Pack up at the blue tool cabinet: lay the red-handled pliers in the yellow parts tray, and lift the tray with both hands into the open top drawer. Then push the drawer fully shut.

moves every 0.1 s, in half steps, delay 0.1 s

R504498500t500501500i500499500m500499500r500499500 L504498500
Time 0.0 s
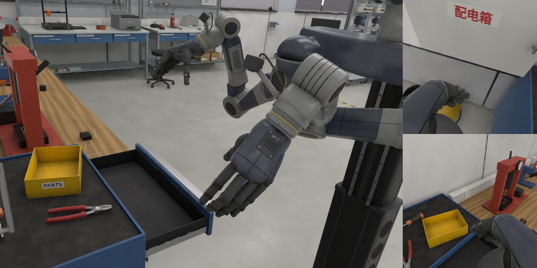C524 R483568502473583452411497546096t515488623i521606624m504606625r487607622l472604602e544596540 L516579379454579541533473590096t515512623i521394624m504394625r487393622l472396602e576571443

R502502496502496502500t500509501i500491501m500491500r500491500l500493504
R497508490505492505500t500511501i500487501m500488500r500488500l500491505
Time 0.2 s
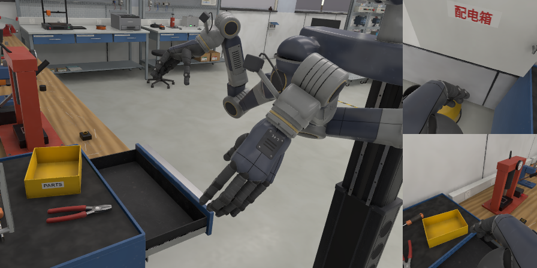C524 R483568502473583452411497545096t515489623i521604625m504606625r487606622l472604602e544596540 L516579379454579541533473590096t515512623i521394624m504394625r487393622l472396602e575571443

R488518483509486509500t500515501i500486501m500488500r500488500l501491504
R481528474514478512500t500508500i500495500m500489500r500489500l501491504
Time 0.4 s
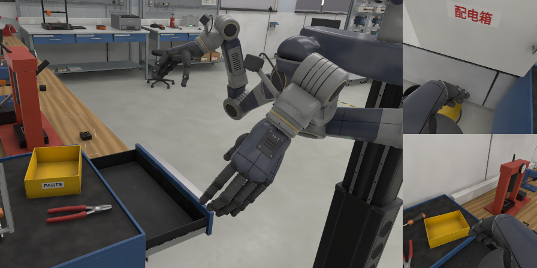C524 R482570501473584453409494542083t515497624i521595625m504597625r487597622l472597606e545598539 L516579379454579541533473590096t515512623i521394624m504394625r487393622l472396602e575571443

R478534470516472516500t500511501i500495501m500497500r500494500l500495502
R478536470516472518500t500503500i500497500m500497500l500496502
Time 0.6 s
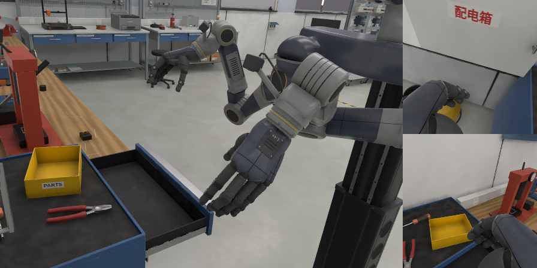C524 R479573498473585455406487532072t515503624i521591626m504591625r488591622l473593608e545601536 L516579379454579541533473590096t515512623i521394624m504394625r487393622l472396602e575571443

R478536470516472518500t500509500m500498500r500498500e506550453
R478536470516472516500t501518499i500492500m500494500e499550446 L504500500
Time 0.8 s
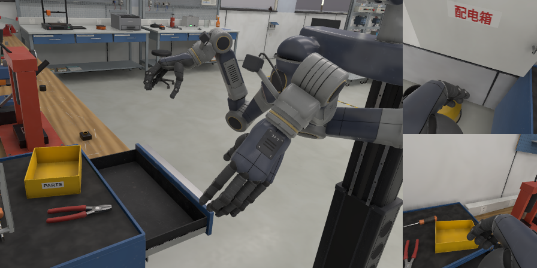C524 R476578495472586458404479520067t515507625i521588626m504590625r488589622l472591609e547607533 L516579379454579541533473590096t515512623i521394624m504394625r487393622l472396602e575571443

R476536471516472516500t500502500i500500499m500499500r500499500e499546444
R476536471518472516500t500493500m500499500e506538453
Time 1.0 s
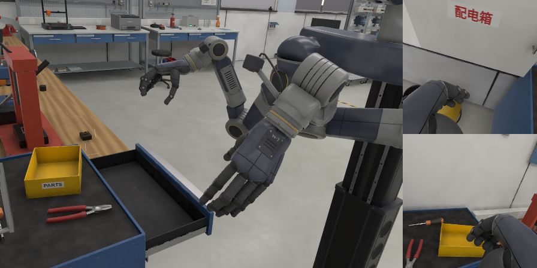C524 R473582492471587460404472508053t516517625i521585626m504587625r488588622l473589609e547612527 L516579379454579541533473590096t515512623i521394624m504394625r487393622l472396602e575571443

R478536470518474516500m500501500
R478536470516472518500i500501500
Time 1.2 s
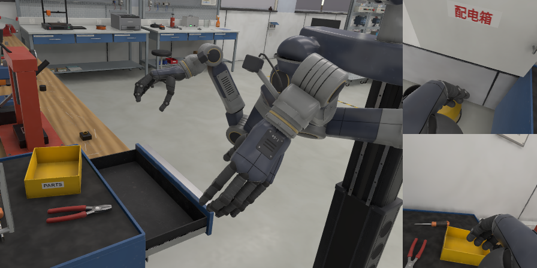C524 R470586489470588463406466496061t515510625i521587625m504587625r488588622l473589609e548616521 L516579379454579541533472590096t515512623i521394624m504394625r487393622l472396602e576571443

R478536470516472518500
R478536470516472516500
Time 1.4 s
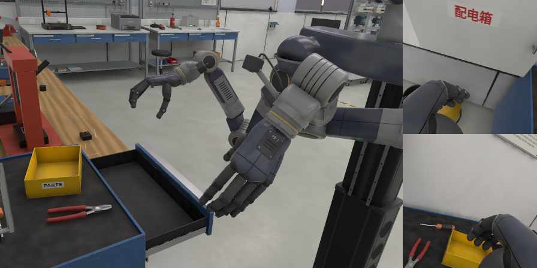C524 R467591485468588465410461483065t515507625i521587625m504587625r488588622l473589609e550619518 L516579379454579541533473590096t515512623i521394624m504394625r487393622l472396602e576571443

R478534468516472516500
R478536470516472516500
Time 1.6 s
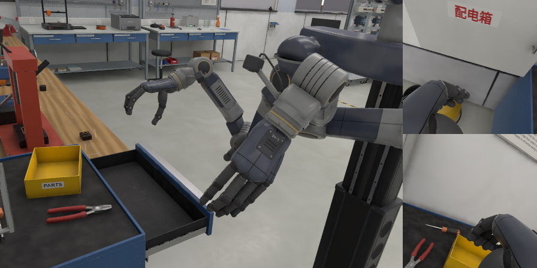C524 R464595482467588467414457471066t515506625i521587625m504587625r488588622l473589609e551621516 L516579379454579541533473590096t515512623i521394624m504394625r487393622l472396602e576571443

R478536470516472516500
R478536470518472518500
